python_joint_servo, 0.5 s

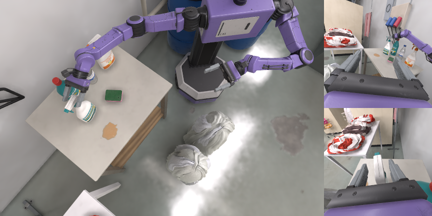R joints 98 93 108 52 75 54 -31, 455 -875 261, 78 -47 -42, -51 -86 0, 60. L joints 77 17 109 109 36 27 31, 444 -213 280, 27 -96 0, -96 -27 0, 94. Torso joints 720. Camera 795 -492 1223, -25 3 -97, 13 99 0
right.servo_j([1.703, 1.623, 1.882, 0.911, 1.312, 0.941, -0.542])
right.gripper.move(0.060)
left.servo_j([1.348, 0.304, 1.898, 1.909, 0.621, 0.466, 0.548])
left.gripper.move(0.094)
torso.move(0.720)

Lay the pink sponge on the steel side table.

right.servo_j([1.498, 1.839, 2.069, 1.512, 0.761, 1.239, 0.198])
right.gripper.move(0.086)
left.servo_j([1.349, 0.302, 1.898, 1.908, 0.620, 0.467, 0.548])
